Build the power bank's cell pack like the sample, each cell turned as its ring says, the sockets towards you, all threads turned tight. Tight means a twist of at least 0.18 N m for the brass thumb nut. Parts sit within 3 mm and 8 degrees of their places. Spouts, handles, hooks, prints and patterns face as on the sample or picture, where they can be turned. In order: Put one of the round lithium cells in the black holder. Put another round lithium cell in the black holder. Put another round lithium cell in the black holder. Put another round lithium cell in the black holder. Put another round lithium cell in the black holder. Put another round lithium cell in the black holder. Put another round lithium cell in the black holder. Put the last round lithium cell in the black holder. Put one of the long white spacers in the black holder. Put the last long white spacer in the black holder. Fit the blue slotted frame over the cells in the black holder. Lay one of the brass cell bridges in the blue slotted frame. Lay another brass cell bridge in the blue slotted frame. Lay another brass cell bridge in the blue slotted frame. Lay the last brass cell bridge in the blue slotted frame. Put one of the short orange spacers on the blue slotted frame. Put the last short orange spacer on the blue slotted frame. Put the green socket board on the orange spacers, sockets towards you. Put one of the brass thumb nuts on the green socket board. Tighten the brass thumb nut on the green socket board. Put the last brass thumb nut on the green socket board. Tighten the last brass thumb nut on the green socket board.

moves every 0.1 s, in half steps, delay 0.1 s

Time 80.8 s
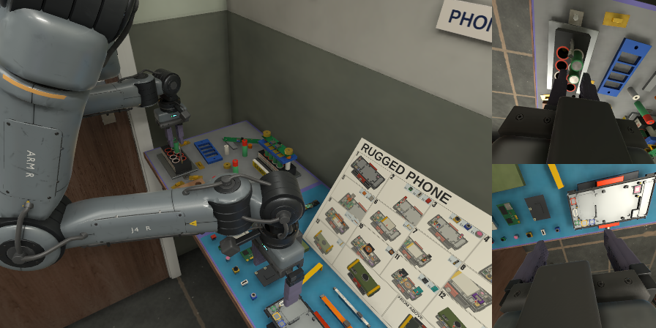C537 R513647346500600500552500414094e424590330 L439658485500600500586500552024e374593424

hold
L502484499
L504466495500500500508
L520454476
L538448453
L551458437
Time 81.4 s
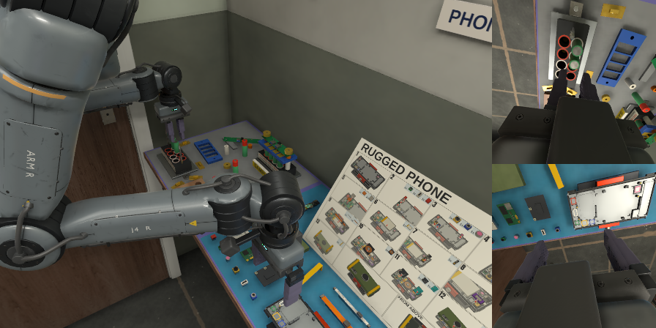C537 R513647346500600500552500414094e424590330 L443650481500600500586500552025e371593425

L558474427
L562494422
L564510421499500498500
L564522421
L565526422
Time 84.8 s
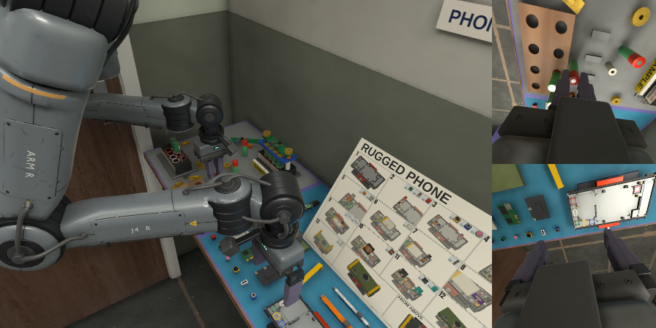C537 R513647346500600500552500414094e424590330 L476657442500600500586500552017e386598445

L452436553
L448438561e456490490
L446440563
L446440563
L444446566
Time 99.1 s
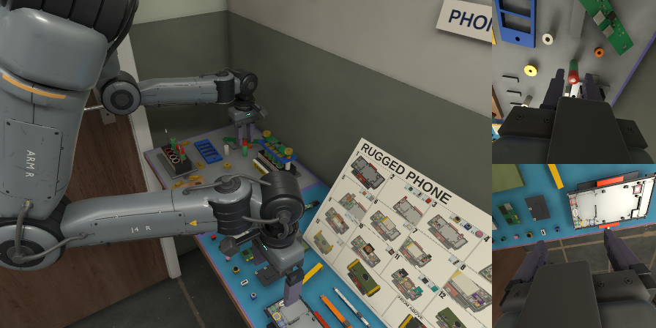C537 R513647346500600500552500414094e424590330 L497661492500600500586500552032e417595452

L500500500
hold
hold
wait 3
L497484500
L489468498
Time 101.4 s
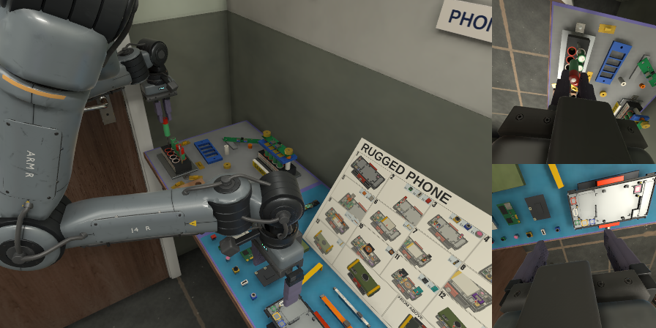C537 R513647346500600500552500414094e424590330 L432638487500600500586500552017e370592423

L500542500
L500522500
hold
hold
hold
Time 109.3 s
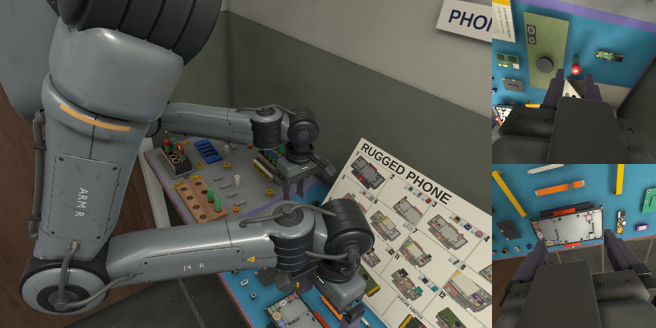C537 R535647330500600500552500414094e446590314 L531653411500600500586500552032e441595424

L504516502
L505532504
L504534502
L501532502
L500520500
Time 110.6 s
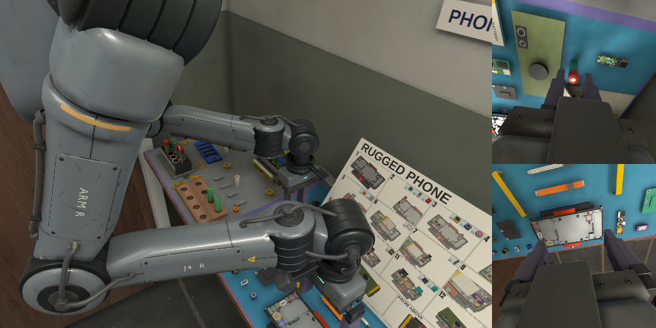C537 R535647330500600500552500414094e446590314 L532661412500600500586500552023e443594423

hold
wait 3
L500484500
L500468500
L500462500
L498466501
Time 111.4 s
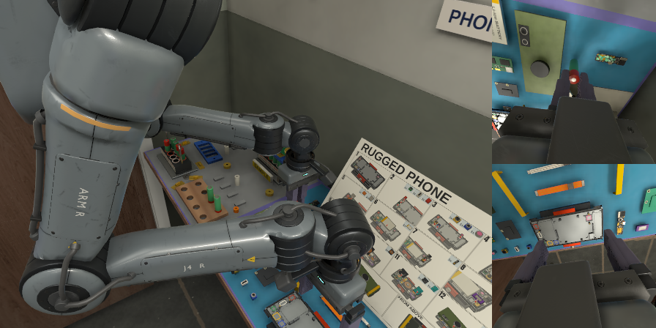C537 R535647330500600500552500414094e446590314 L532657412500600500586500552017e442594423

L501480502
hold
L500498500
hold
B499501500
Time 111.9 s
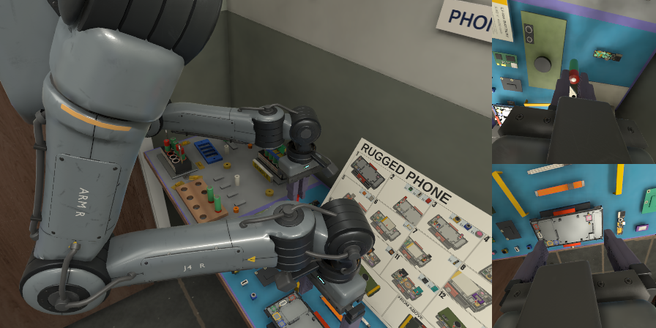C537 R535647330500600500552500414094e446590314 L532653412500600500586500552017e442595424

B496509500
B491523500
B486537500
B483544500
B483544500
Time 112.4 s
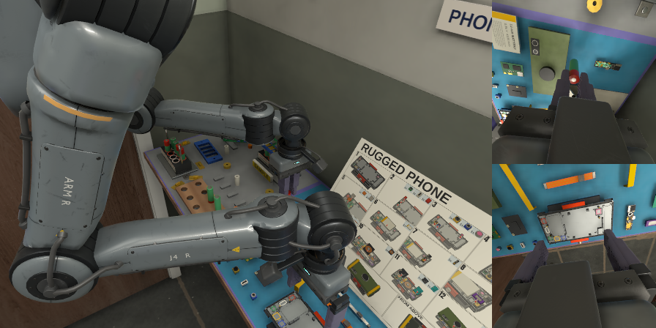C537 R527647336500600500552500414094e438590320 L524653418500600500586500552017e434595430

B485536500
B490523500
hold
hold
hold
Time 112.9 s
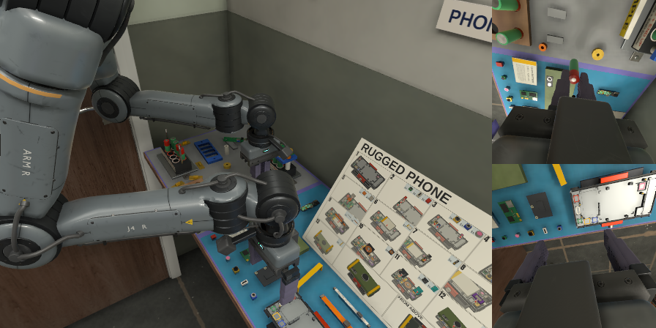C537 R512647347500600500552500414094e423590331 L509653429500600500586500552017e420595440

L500500500
hold
hold
hold
hold
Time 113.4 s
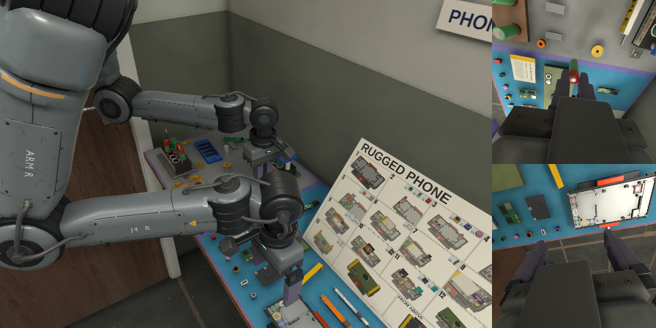C537 R513647346500600500552500414094e424590330 L510653428500600500586500552017e421595440

L496486505
L489474513
L471474538
L451480562
L437484574
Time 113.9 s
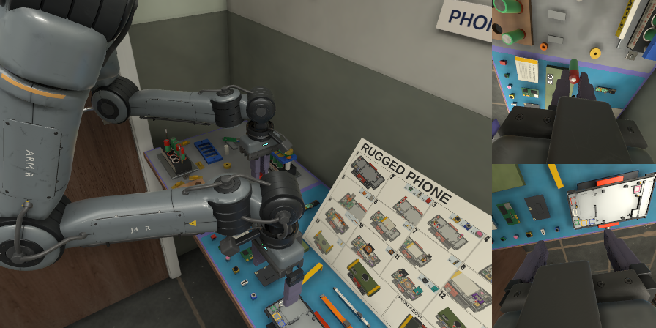C537 R513647346500600500552500414094e424590330 L507648432500600500586500552017e417596442

L434486576
L432486573
L428486571
L424486569
L421484565
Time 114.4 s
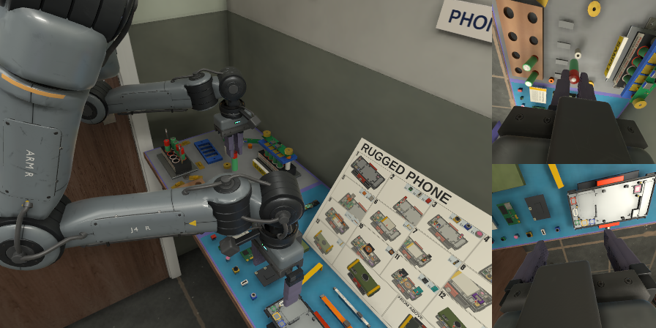C537 R513647346500600500552500414094e424590330 L488644453500600500586500552017e398598446

L418484561
L414486556e434492476
L412486552
L411486548
L410486546
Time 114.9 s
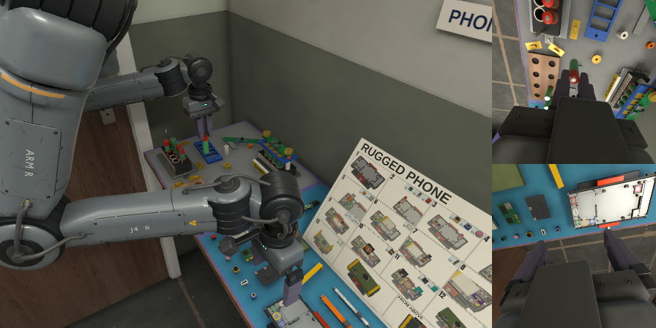C537 R513647346500600500552500414094e424590330 L465640469500600500586500552017e379597441

L408486543
L407486539
L411494534
L436524523
L464552511
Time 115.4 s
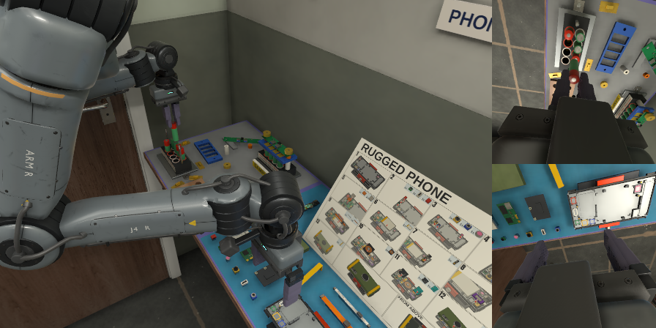C537 R513647346500600500552500414094e424590330 L439636481500600500586500552017e367591427

L486554505
L498542501
L502522499
L502506499
L500500500
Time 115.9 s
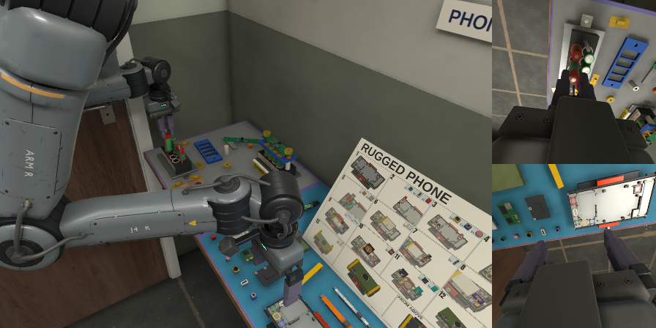C537 R513647346500600500552500414094e424590330 L434647482500600500586500552017e368590421

hold
L500500500
L500508500
L502518499
L502518499
L500514500
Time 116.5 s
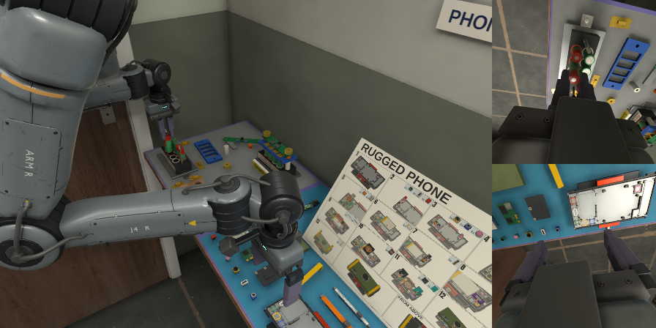C537 R513647346500600500552500414094e424590330 L434650482500600500586500552017e368590421

L500514500
L500512500
L500506500
hold
L500500500
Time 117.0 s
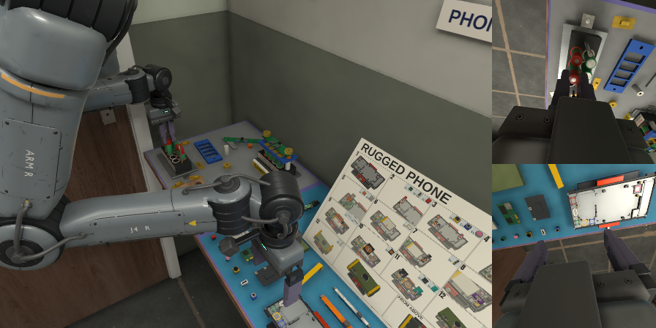C537 R513647346500600500552500414094e424590330 L434653482500600500586500552017e369590420

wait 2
L500506500
L500510500
L500512500
L500510500500500500510
L500506500500500500507
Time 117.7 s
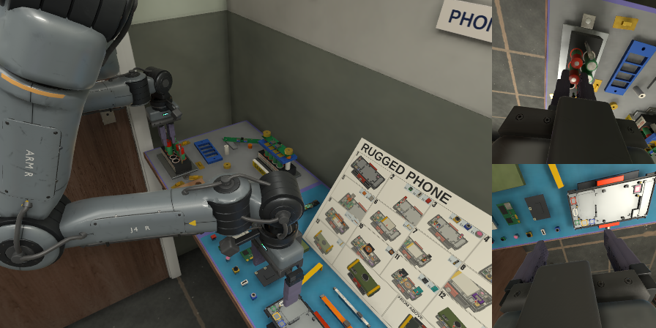C537 R513647346500600500552500414094e424590330 L434655482500600500586500552017e370590420

hold
hold
hold
hold
hold
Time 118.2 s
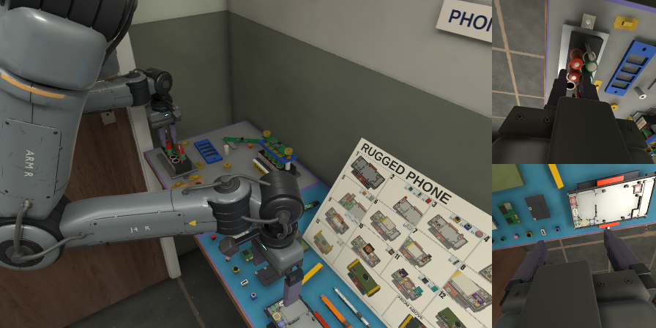C537 R513647346500600500552500414094e424590330 L434656482500600500586500552024e370591420

hold
hold
hold
hold
L502484496
L507466490500500500506
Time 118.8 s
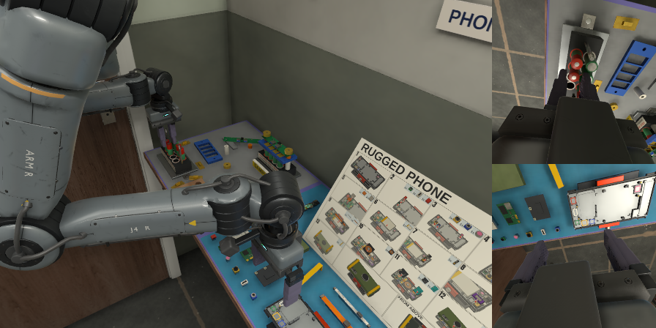C537 R513647346500600500552500414094e424590330 L434655482500600500586500552024e370591420

L520448473
L535438456500500500508
L546438440
L552446431e487506561
L558464422
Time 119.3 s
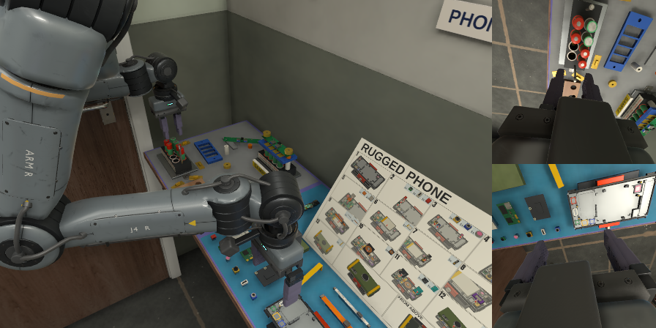C537 R513647346500600500552500414094e424590330 L443640471500600501586500552032e362590431

L562484417
L562504417
L562520417
L563534419
L561544423
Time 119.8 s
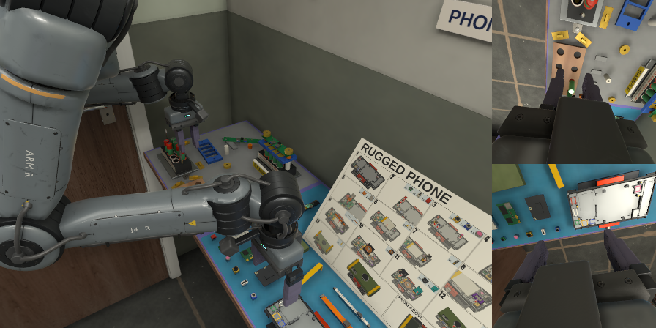C537 R513647346500600500552500414094e424590330 L459640448500600501586500552032e368594446

L555550429
L548552437
L537544452
L525528470
L512514486
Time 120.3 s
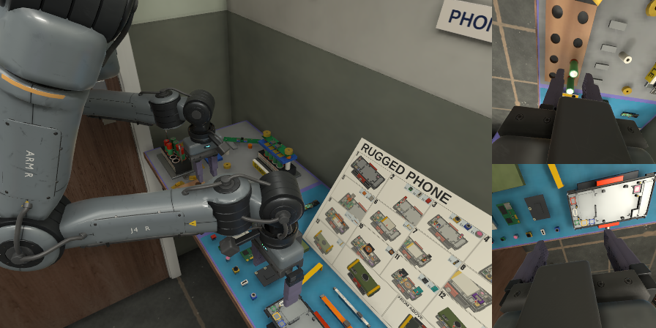C537 R513647346500600500552500414094e424590330 L472652432500600501586500552032e382597448

hold
L500500500
hold
L500502500
L500514500
L500528500
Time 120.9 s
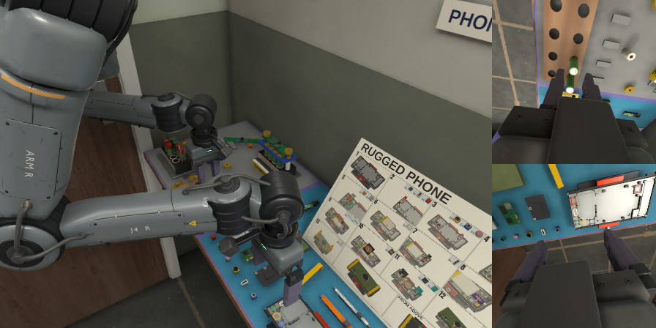C537 R513647346500600500552500414094e424590330 L473654431500600500586500552032e384597447

L500534500
L500530500
L500518500
hold
hold
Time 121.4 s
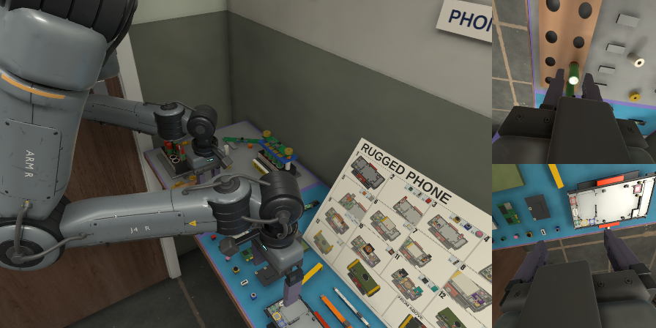C537 R513647346500600500552500414094e424590330 L473661431500600500586500552032e384597446

L500498500500500500481
hold
hold
hold
hold
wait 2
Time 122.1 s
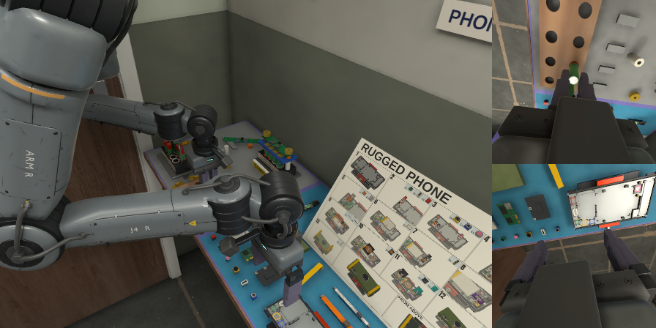C537 R513647346500600500552500414094e424590330 L473661431500600500586500552017e384597446

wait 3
L500484500
L499466506
L494454529
L486446554
L478446572
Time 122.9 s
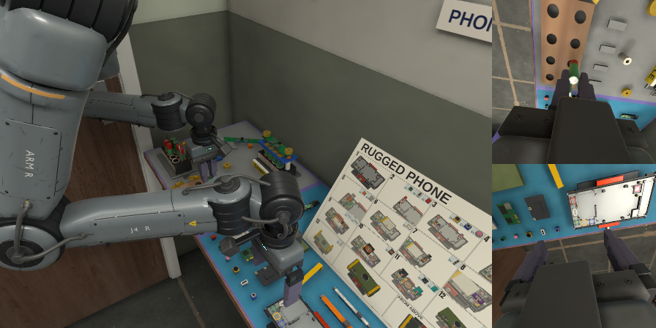C537 R513647346500600500552500414094e424590330 L472653435500600500586500552017e383597447

L473450583
L466452583e472494478
L459452580e473494475
L453452575
L448452571
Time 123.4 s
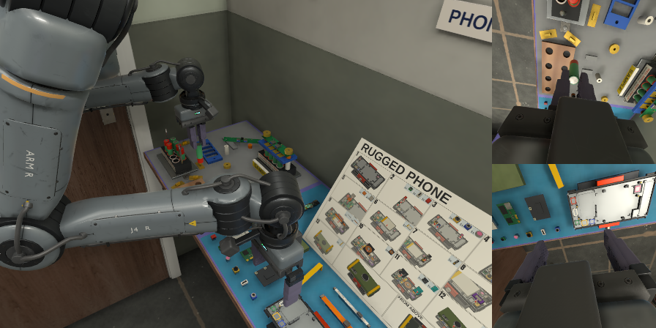C537 R513647346500600500552500414094e424590330 L462638457500600500586500552017e375596442

L437456567
L429468562
L425498553
L426530545
L445558529
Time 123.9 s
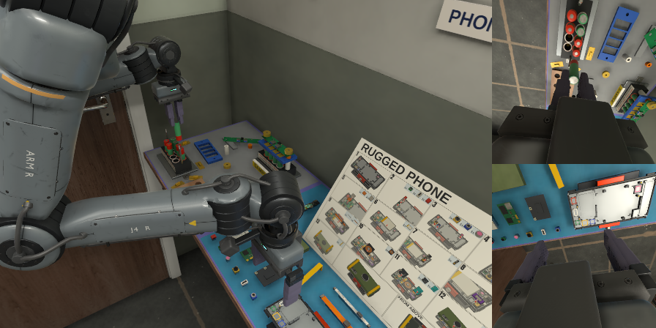C537 R513647346500600500552500414094e424590330 L443632474500600500586500552017e366592433

L467572516
L486564508
L497544502
L500522500
hold
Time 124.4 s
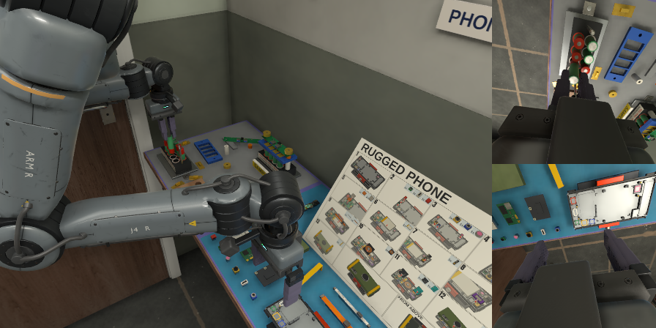C537 R513647346500600500552500414094e424590330 L437647478500600500586500552017e365590424

hold
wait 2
L502506499
L500510497
L500512497
L499512498
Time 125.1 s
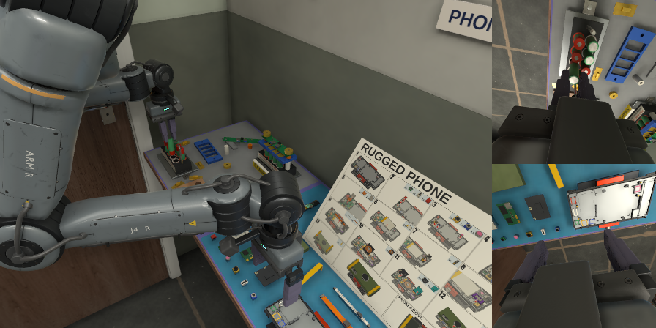C537 R513647346500600500552500414094e424590330 L437648478500600500586500552017e365590423

L500508500
hold
hold
L501504502
L503510500
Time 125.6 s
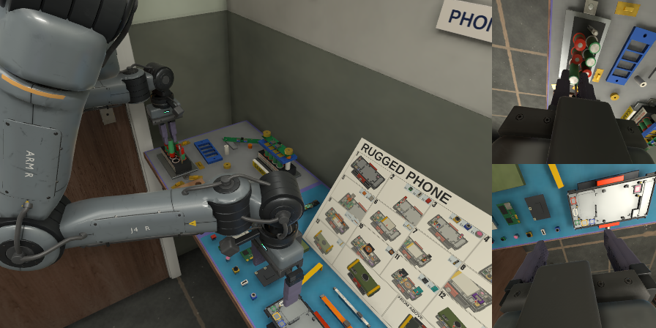C537 R513647346500600500552500414094e424590330 L437650477500600500586500552017e365590423

L502512499
L500510500
L500506500
hold
hold
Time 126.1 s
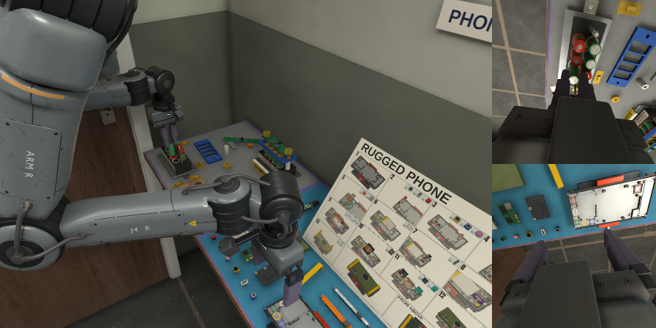C537 R513647346500600500552500414094e424590330 L437653477500600500586500552017e366590423

hold
L500506500
L500512500
L500512500
L500512500500500500510
L500508500500500500507
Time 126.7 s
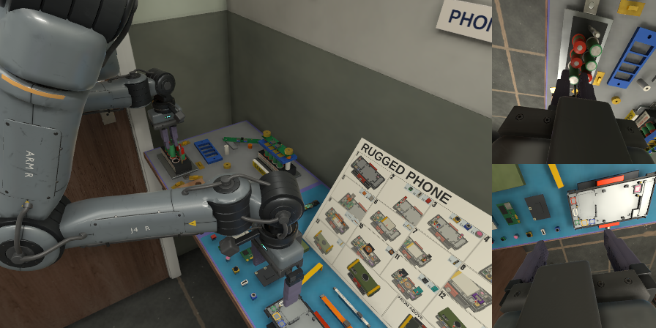C537 R513647346500600500552500414094e424590330 L437655477500600500586500552017e366590422

hold
hold
hold
hold
hold
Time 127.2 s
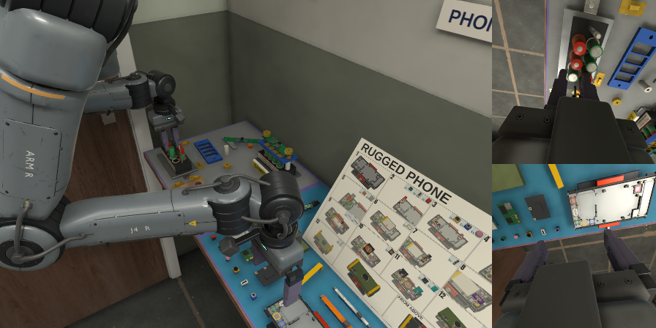C537 R513647346500600500552500414094e424590330 L437656477500600500586500552024e367590422

hold
hold
hold
hold
hold
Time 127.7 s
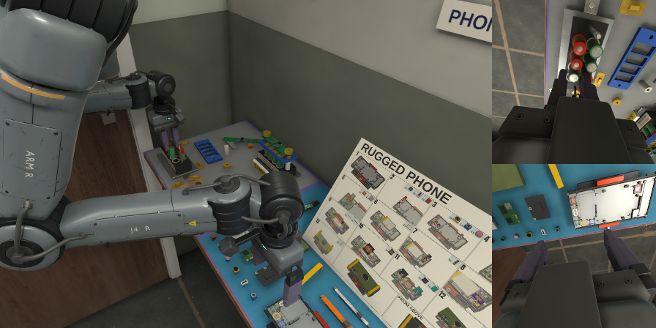C537 R513647346500600500552500414094e424590330 L437656477500600500586500552024e367590422

hold
L500484497
L504466492500500500508
L515450480
L528440463
L539436448e482502554
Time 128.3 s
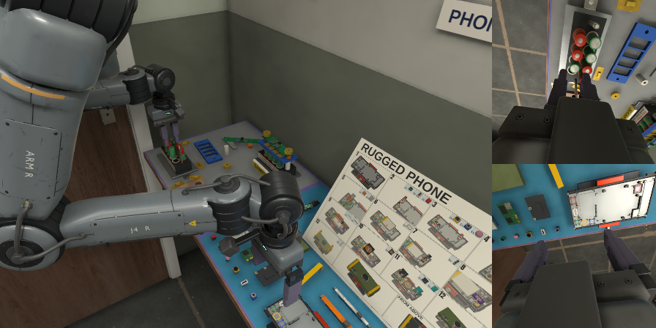C537 R513647346500600500552500414094e424590330 L439649475500600500586500552024e363590426

L547442438
L552462429
L556482424
L558498420
L560510418
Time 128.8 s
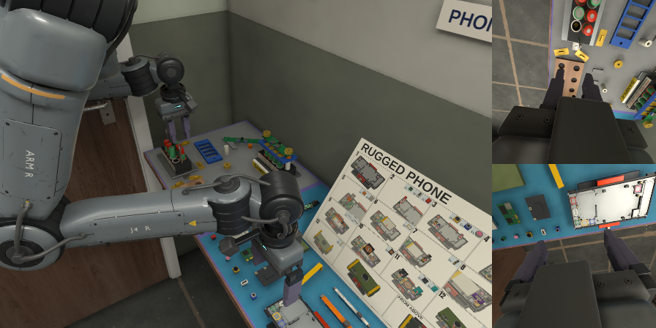C537 R513647346500600500552500414094e424590330 L452636457500600501586500552032e363592443

L561520420
L561524420
L559532421
L556540426
L550546433
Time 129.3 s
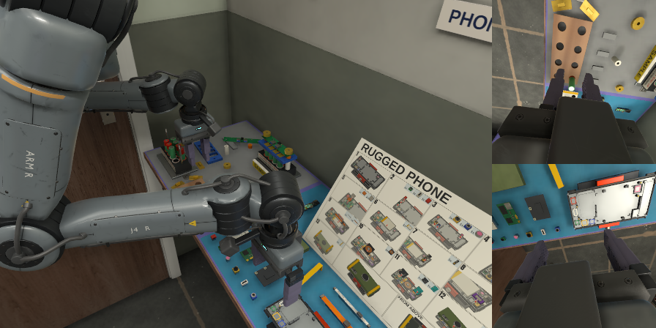C537 R513647346500600500552500414094e424590330 L468642435500600501586500552032e379597450

L543546440
L532536455
L521524471
L511512487
hold
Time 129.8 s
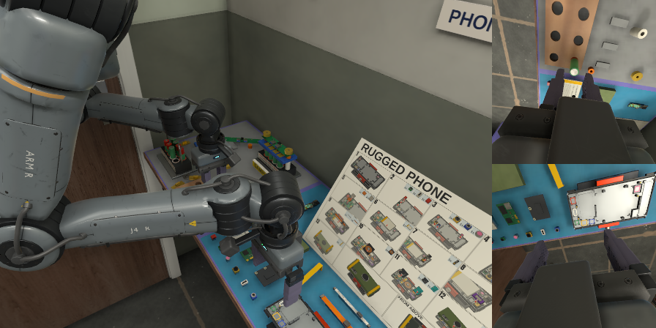C537 R513647346500600500552500414094e424590330 L478653421500600500586500552032e392598447

hold
hold
L500516500
L501530502
L500534500
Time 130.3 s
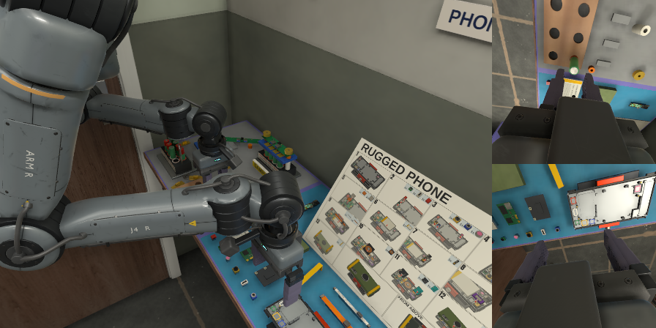C537 R513647346500600500552500414094e424590330 L479654421500600500586500552032e392598446

L500532500
L500520500
hold
hold
L500500500500500500481
